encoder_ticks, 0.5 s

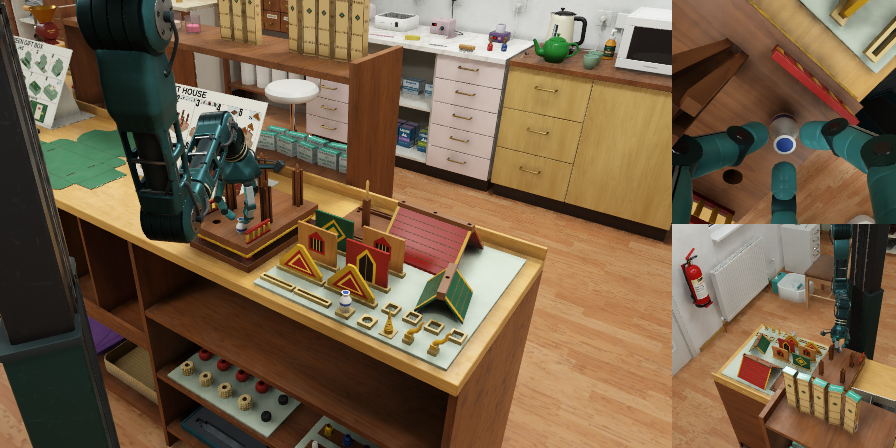R joints -58 3 110 -11 -75 -164, 291 301 974, -2 -2 -100, -76 -65 3, 26, tips 0 -21 152, 19 11 153, -19 11 153. Torso joints 845. Base. Camera 5 -866 1627, 36 79 -50, 91 -40 2
1390,2077,3296,1924,1192,187,26,0,-21,152,19,11,153,-19,11,153,845,0,0,2048

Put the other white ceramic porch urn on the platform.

1455,2100,3461,1885,993,206,27,0,-22,152,19,12,153,-19,12,153,845,0,0,2048
